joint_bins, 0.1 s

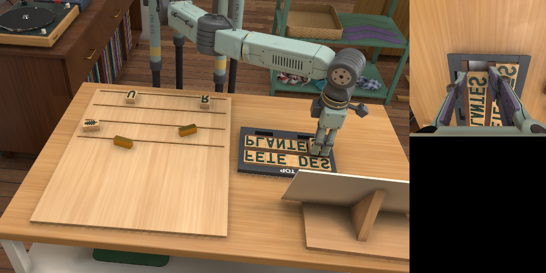R joints -34 100 -94 43 -73 99 -24, 580 560 52, -14 -4 -99, 97 22 -14, 44. Torso joints 618. Base. Camera 1446 511 728, -73 -23 -64, -33 94 3

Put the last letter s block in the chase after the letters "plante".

133 130 126 142 124 122 136 81 128 128 128 128
